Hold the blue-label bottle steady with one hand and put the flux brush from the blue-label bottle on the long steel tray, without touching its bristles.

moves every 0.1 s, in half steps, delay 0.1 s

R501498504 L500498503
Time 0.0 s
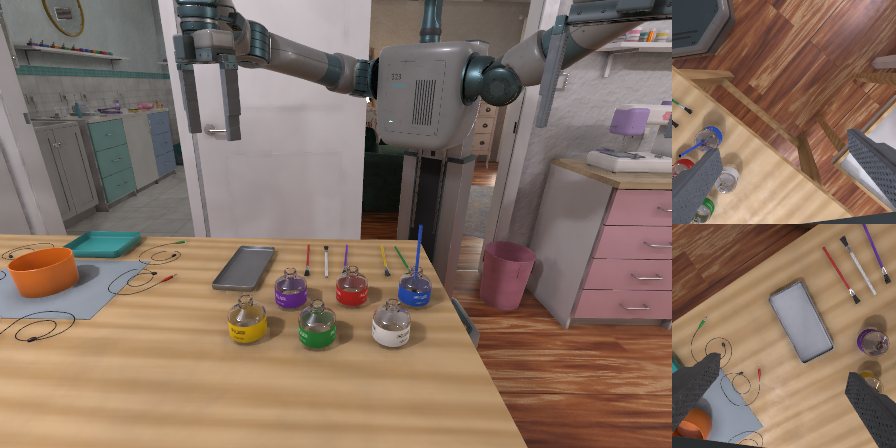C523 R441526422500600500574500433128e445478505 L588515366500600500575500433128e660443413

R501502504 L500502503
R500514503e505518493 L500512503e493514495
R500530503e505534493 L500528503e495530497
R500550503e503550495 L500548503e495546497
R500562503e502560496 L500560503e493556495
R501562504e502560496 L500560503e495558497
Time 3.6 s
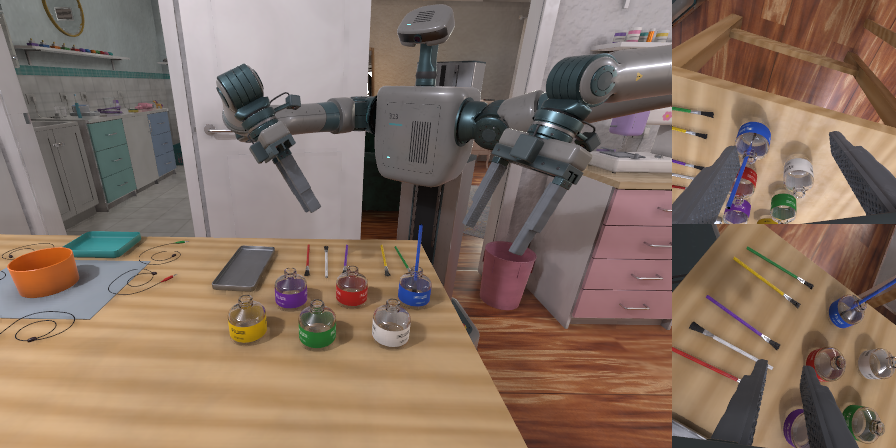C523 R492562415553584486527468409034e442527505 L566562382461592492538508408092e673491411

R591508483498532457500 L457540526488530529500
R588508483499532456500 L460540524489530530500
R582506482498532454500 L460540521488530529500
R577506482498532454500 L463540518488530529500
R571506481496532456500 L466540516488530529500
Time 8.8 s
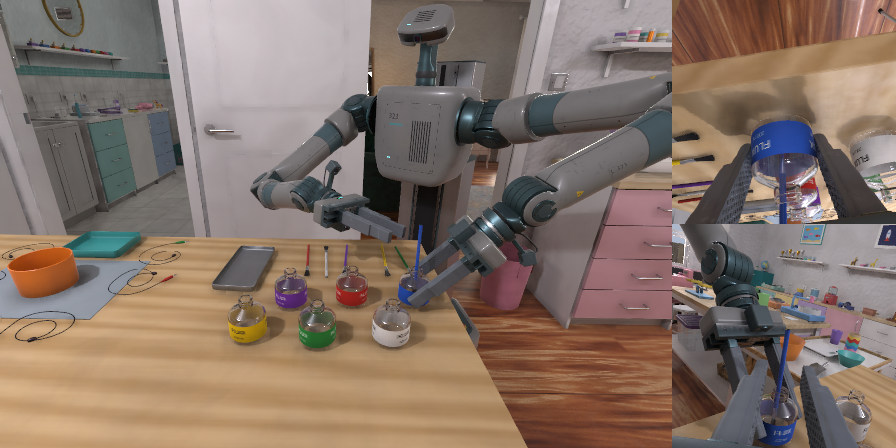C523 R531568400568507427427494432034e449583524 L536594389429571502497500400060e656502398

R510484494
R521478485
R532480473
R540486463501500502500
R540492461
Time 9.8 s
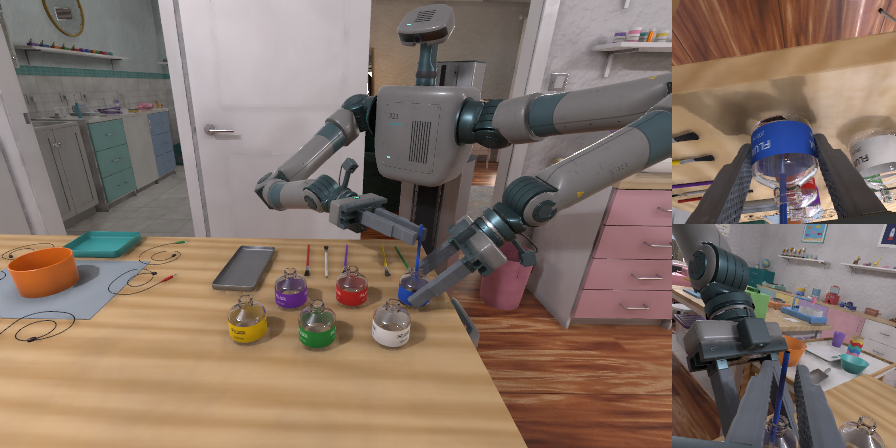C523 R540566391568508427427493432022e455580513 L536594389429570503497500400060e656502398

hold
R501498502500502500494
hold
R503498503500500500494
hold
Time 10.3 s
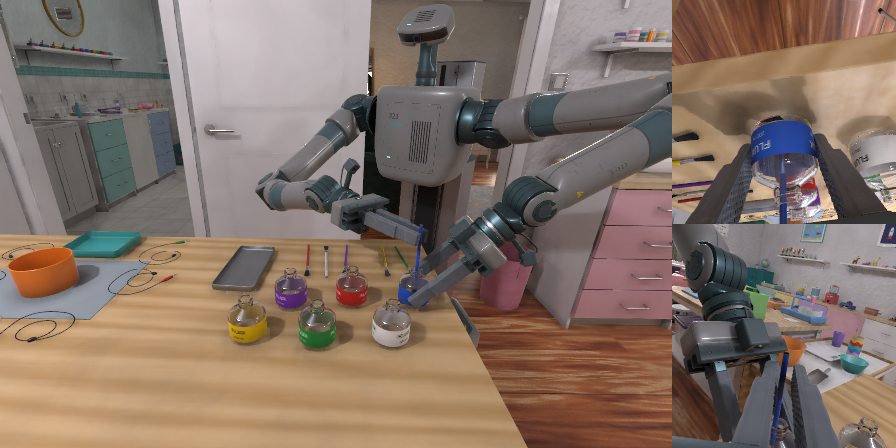C523 R540566390568508427427494432016e456580513 L536594389429570503497500400060e656502398

R500498503498500501497
hold
R500496503500500500497
hold
hold
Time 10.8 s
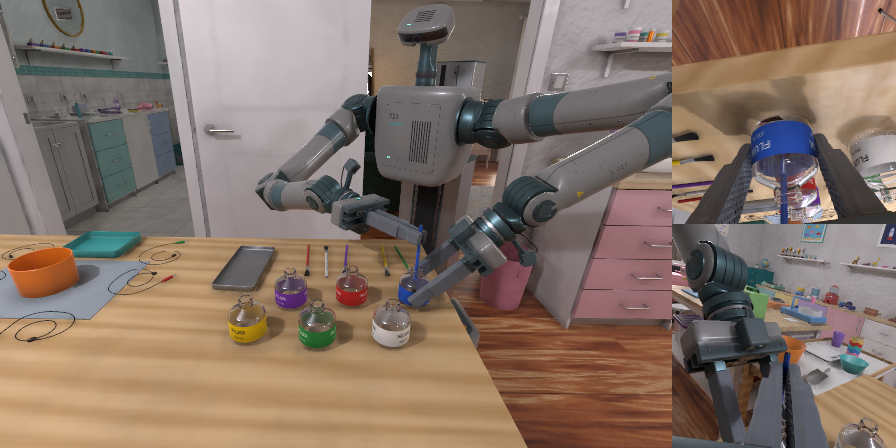C523 R541566390568508427427493432005e456580513 L536594389429570503497500400060e656502398

R500498503499500498504
hold
hold
hold
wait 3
R501482502 L501498504500500500494
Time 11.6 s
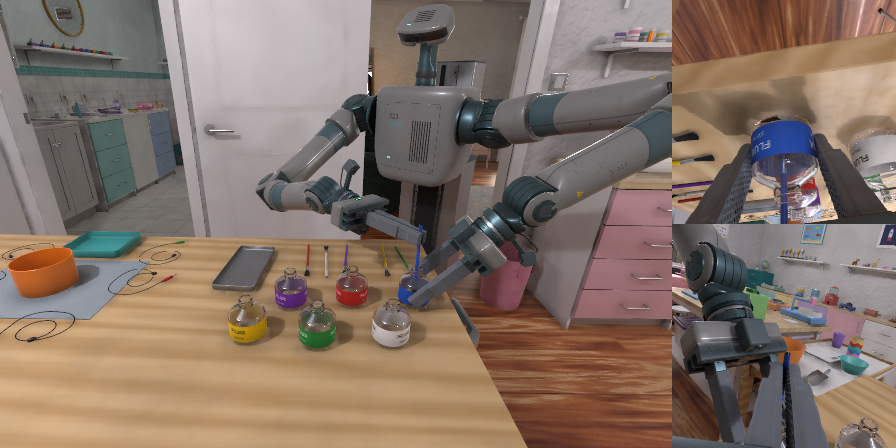C523 R540566390568507427427494432005e456580513 L536594389429570503497500400060e656502398

R501464502
R501438502
R501420504
R501410507
R503408510
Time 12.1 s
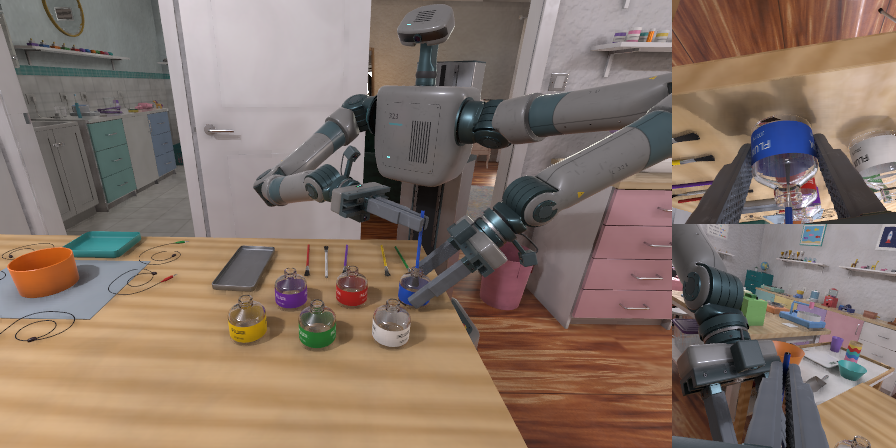C523 R540557390568507427427493432005e455577511 L536594389429570503497500400059e657502398

R502420512
R502438509
R501460507
hold
hold
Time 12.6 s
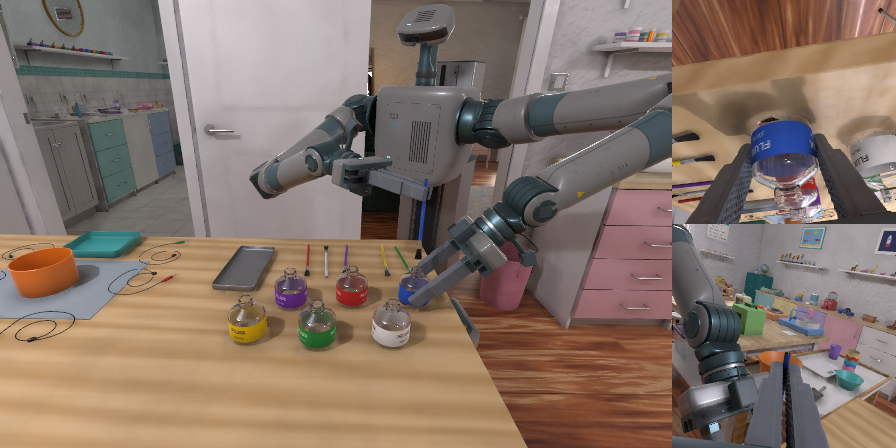C523 R541544391568507427427493432005e453570508 L536594389429570503497500400059e657502398

hold
hold
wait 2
R490498503508504503500
R480498504515508505500
R461498507526512509500
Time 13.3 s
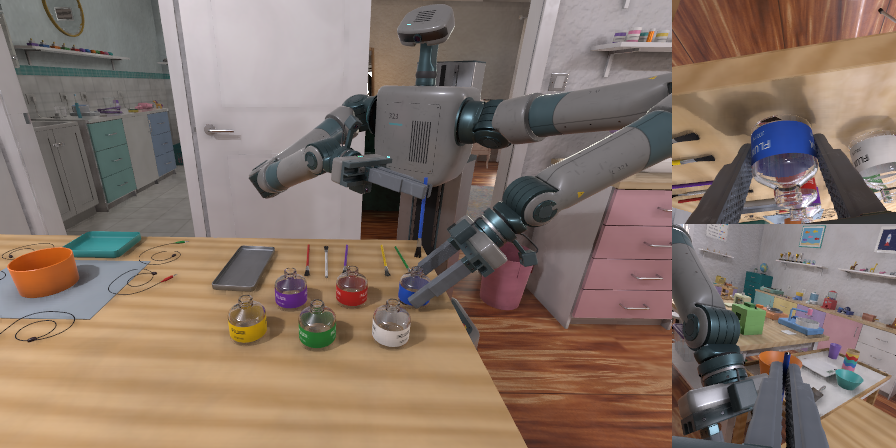C523 R540544391567509426427494432005e453569508 L536594389429570503497500400059e657502398

R444502508536516511500
R430504510543518513500e462420501
R418508512546520514500e460412503
R411510513546522514500e461408504
R405514515546522514500
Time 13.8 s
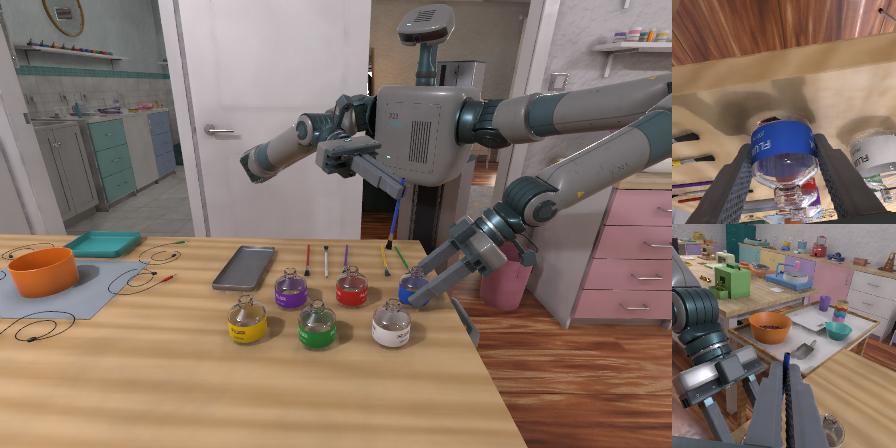C523 R528545392558532425420504440005e447558508 L536594389429570503497500400059e657502398

R401516516544520515500
R396520517544520515500
R392524518546520514500
R392528521546520514500
R390532523546520514500
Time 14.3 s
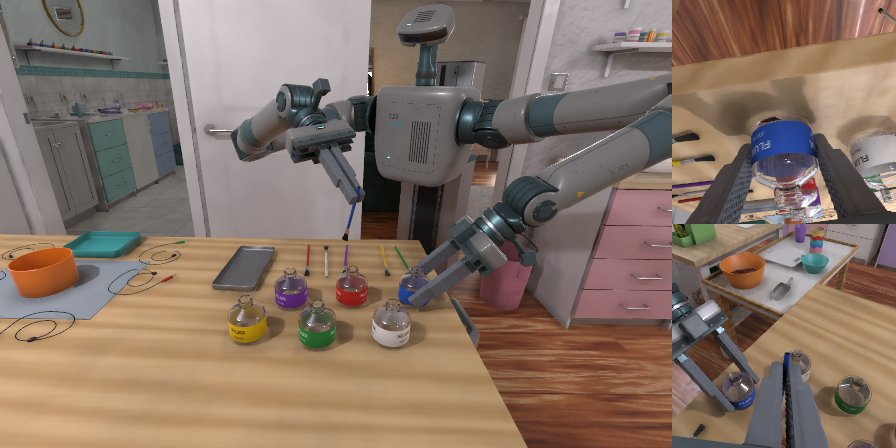C523 R509549395543559432412513455005e441542510 L536594389429570503497500400059e657502398

R389534524546522514500
R389538524547522515500
R389540524546522516500
R392544524546520516500
R393548526544520515500
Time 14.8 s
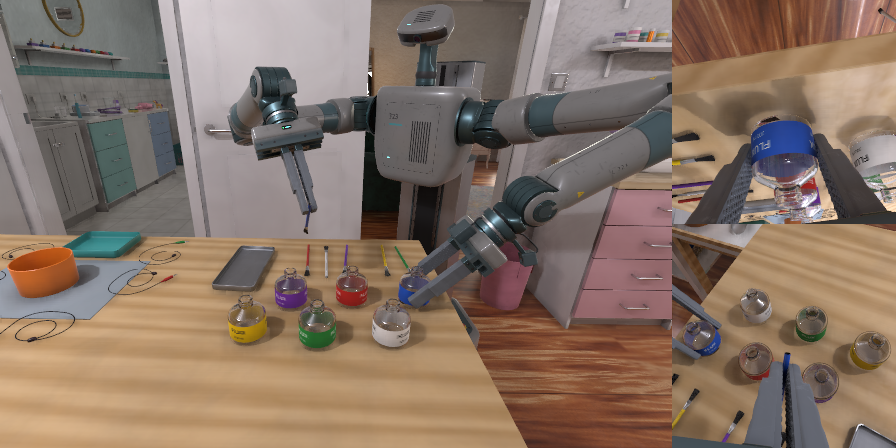C523 R487557399528581448405515472005e439530509 L536594389429570503497500400059e657502398

R397552525546520514500
R400554525546520514500
R407558524544522515500
R411560526544522515500
R420564524546520516500
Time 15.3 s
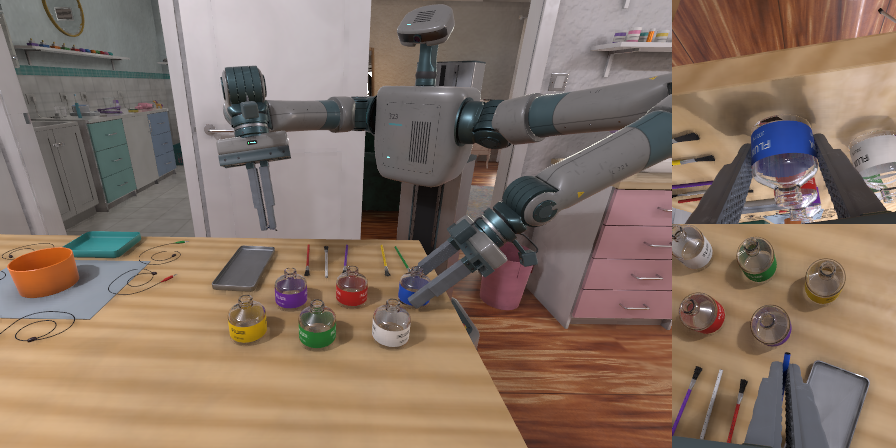C523 R467568403515595473401513490005e444523504 L536594389429570503497500400059e657502398

R426568524546520516500
R436572523546520516500
R444572521543520516500
R460562518536516514500
R473546515528512511500
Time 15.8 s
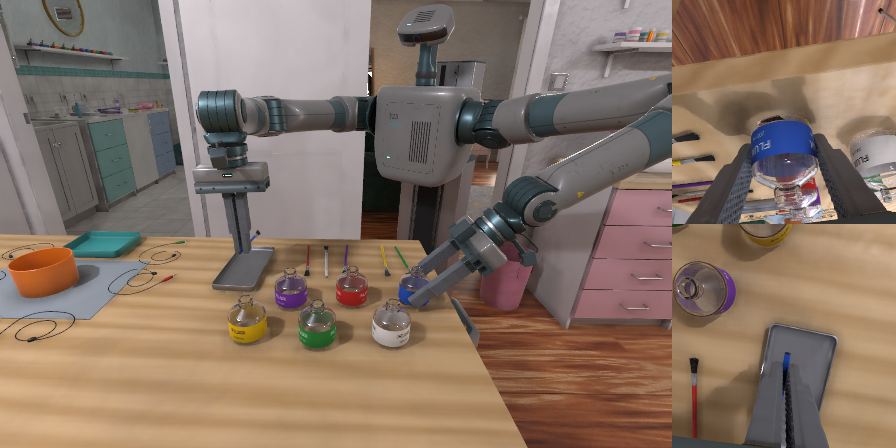C523 R453583407504600504400503507005e459522489 L536594389429570503497500400059e657502398

R486528512516508507500
hold
L498498504
hold
hold
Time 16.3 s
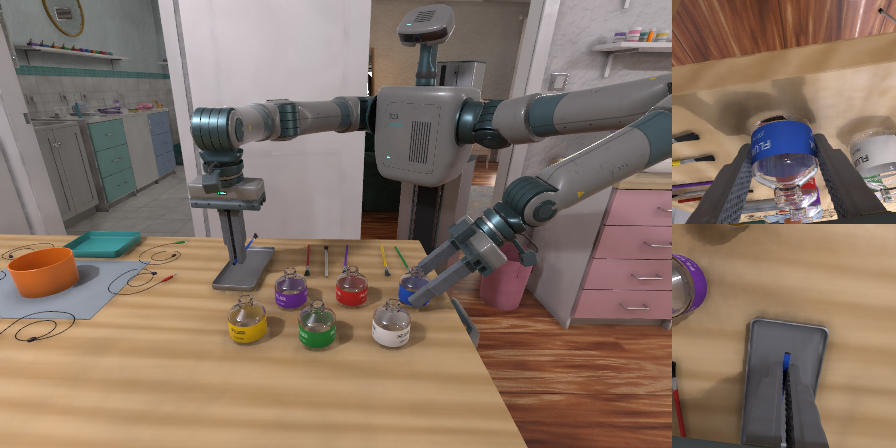C523 R451587408501599511401500511005e466523484 L536594389429571503497500400059e657502398

hold
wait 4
R500510503
R500524500
R502540499
R501546502
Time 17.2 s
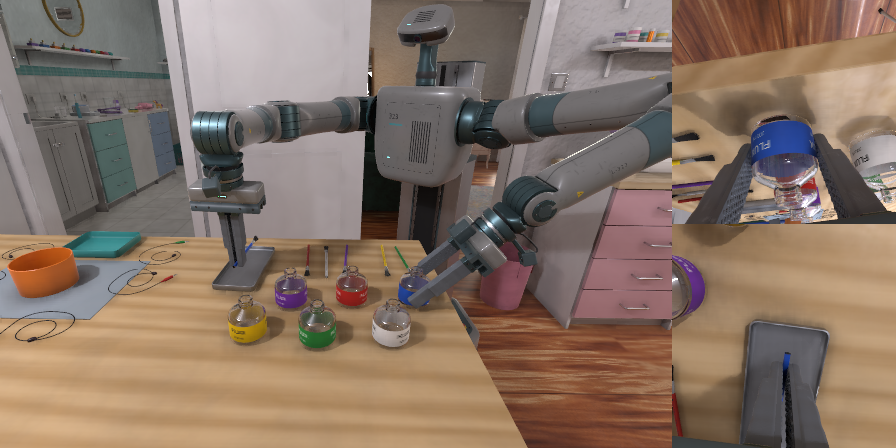C523 R451589407501599511401500511005e466524484 L536594389429571503497500400059e656502398

R500542503
R501530504500500500513
R501516504
hold
hold
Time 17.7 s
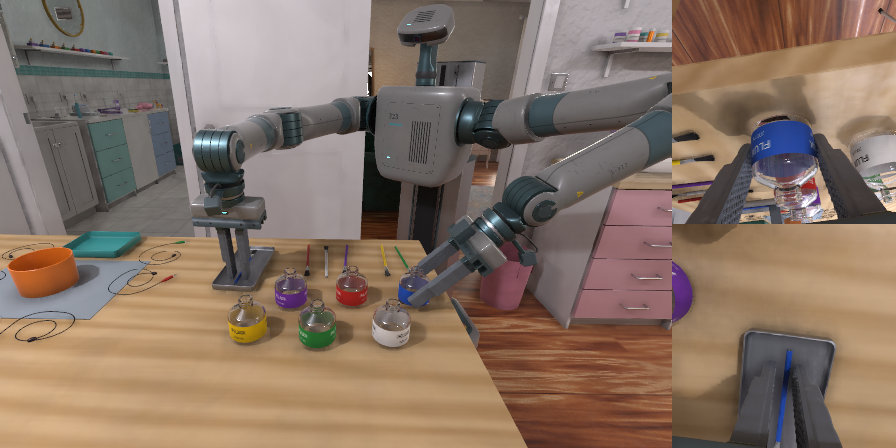C523 R451596407501599512401500511018e468528483 L536594389429571503497500400059e656502398

hold
hold
hold
hold
hold
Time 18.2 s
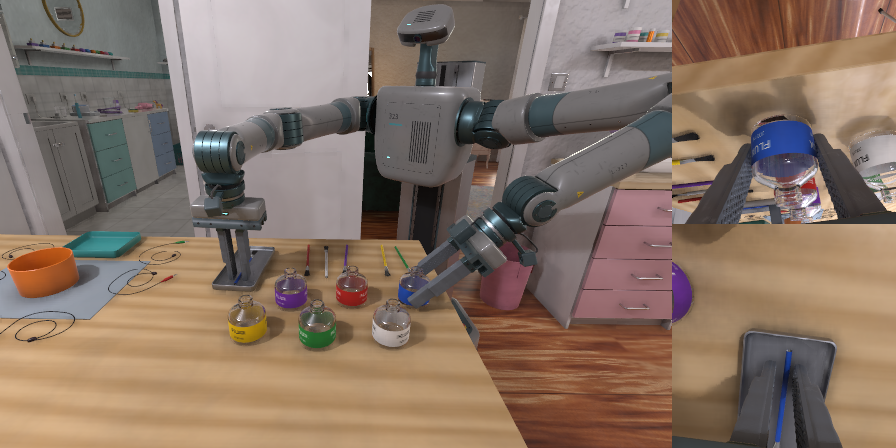C523 R451596407501599512401500511018e468528483 L536594389429570503497500400059e656502398

R501484504 L500498503500500500533
R501468504
R501444504
R501428504499500498525 L501496504
R501418504 L504494505
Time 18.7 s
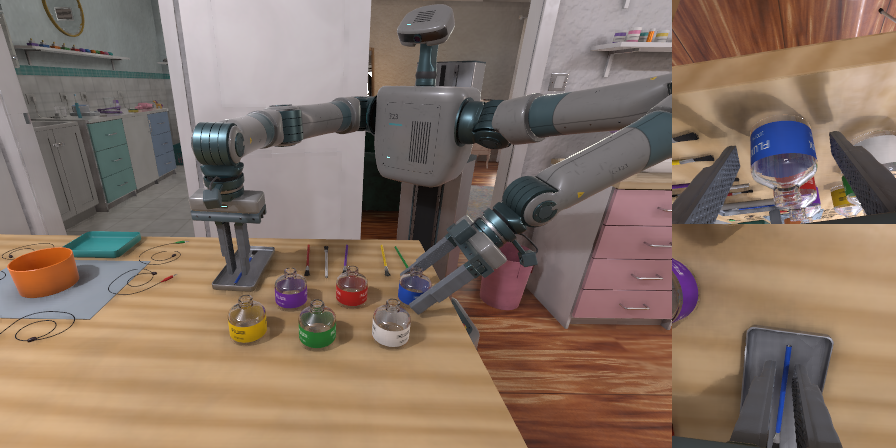C523 R451590406501599511401500511018e468525483 L536594389429570503497501400092e657502398

R501414504500500500540 L508488503
R501412504500500500525 L525468502
R503412503500500500534 L544444502
R503412503 L559426502
R503412503 L562414505
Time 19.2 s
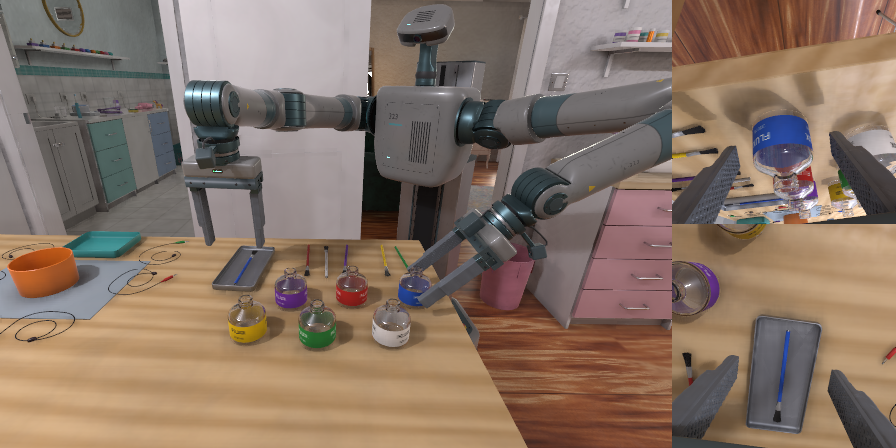C523 R451575406502599511401500511092e471517482 L541589388429570502497500400092e662504400

R502422506 L561408503
R502446509 L554410504
L538432504
hold
R501496507
